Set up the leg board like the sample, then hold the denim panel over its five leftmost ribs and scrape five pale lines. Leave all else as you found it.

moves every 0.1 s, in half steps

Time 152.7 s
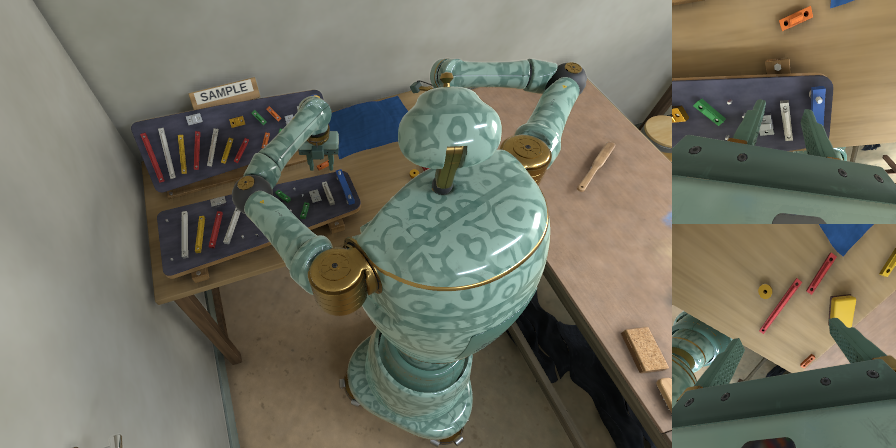C557 R571739481500600500539500592110e643685469 L485749465500600500600500493047e449695402

B490502420
B490502420
B490502421
B490503423
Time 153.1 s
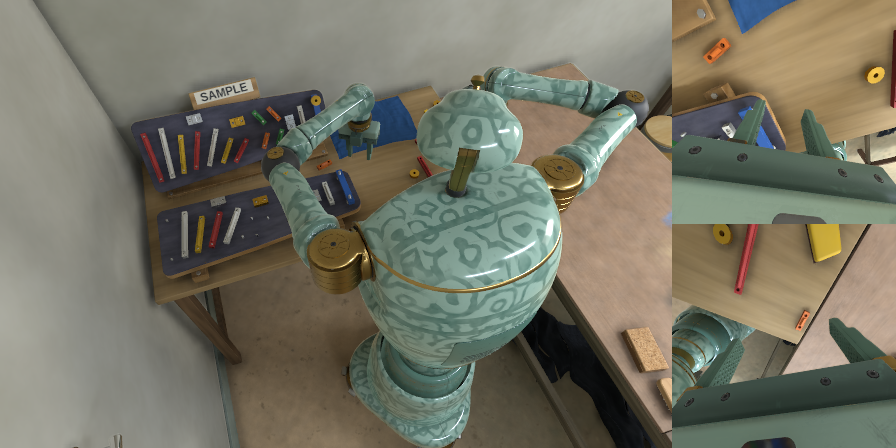C557 R598739471500600500557500582110e669686442 L510749474500600500596500472047e464695422

B491502427
B491502432
B492502439
B493501446
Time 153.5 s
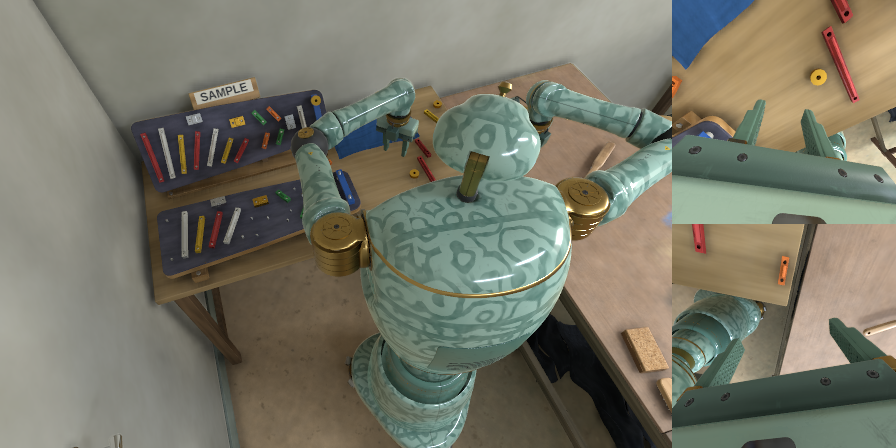C557 R625739454500600500575500566110e685686413 L540749478500600500587500451047e481695436

B495501455
B496501465
B497501475
B498500486
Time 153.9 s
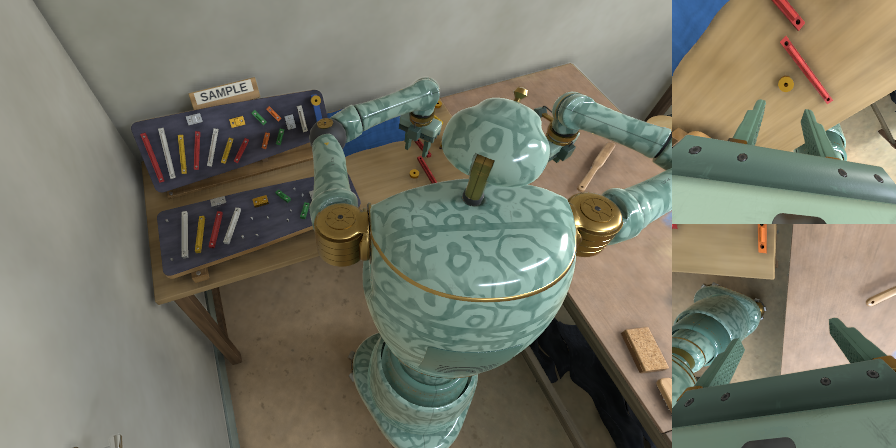C557 R636739445500600500582500557110e691686397 L554749477500600500581500441047e491695442

hold
hold
hold
hold
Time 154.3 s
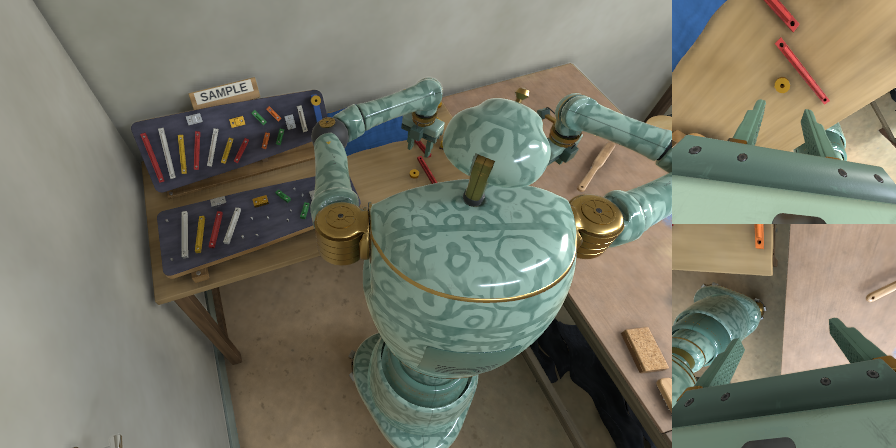C557 R637739444500600500582500557110e692686396 L555749477500600500581500441047e491695443

hold
L500524500
L498548501500498500500
L497562500
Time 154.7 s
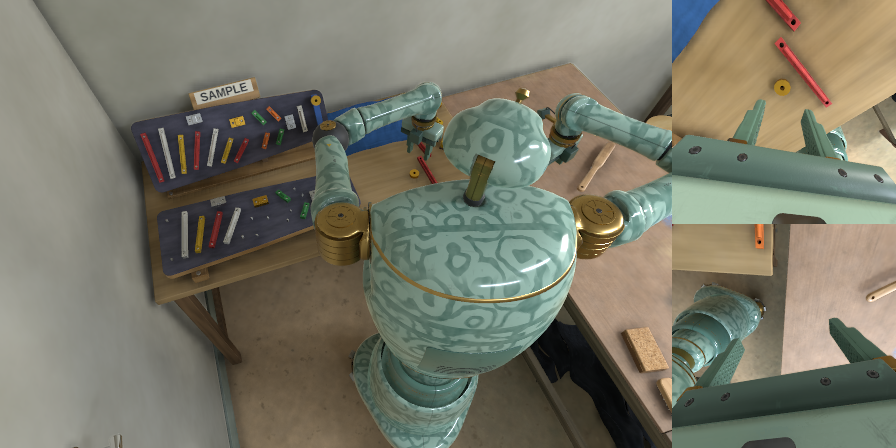C557 R637739444500600500582500557110e692686396 L555754477500600500581500441047e492699442

L497564500501498502500
L497560500
L500554500
L500550500
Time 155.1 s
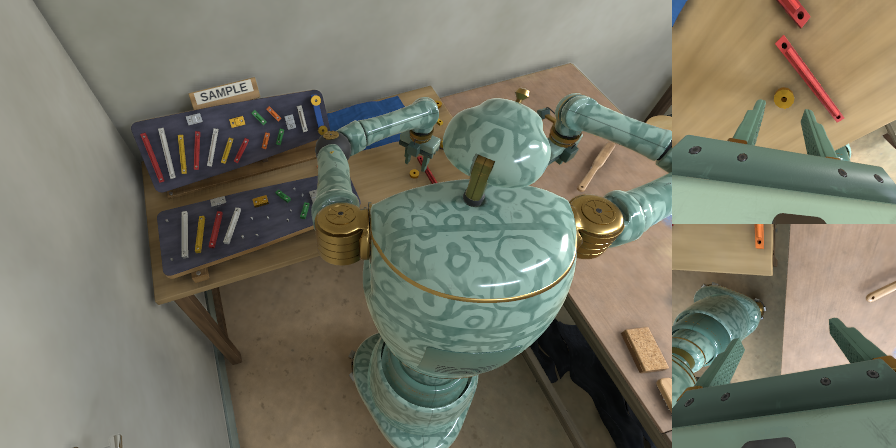C557 R637739444500600500582500557110e691685396 L555766477499600500581501442047e493706441

L499548498
L499544498
L499540498
L500524500
